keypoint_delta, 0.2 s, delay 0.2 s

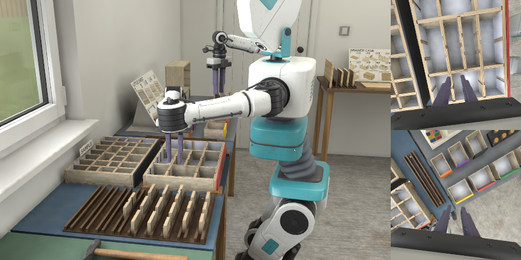R 116 427 1895, 0 100 0, 73 0 68, 30. L -79 587 1400, 0 100 1, 99 0 -15, 30. Base. Camera 666, 0 32 95, 100 0 0

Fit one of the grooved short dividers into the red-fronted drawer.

R500500500500500500500500500 L452500413501499496501499496 B500500500
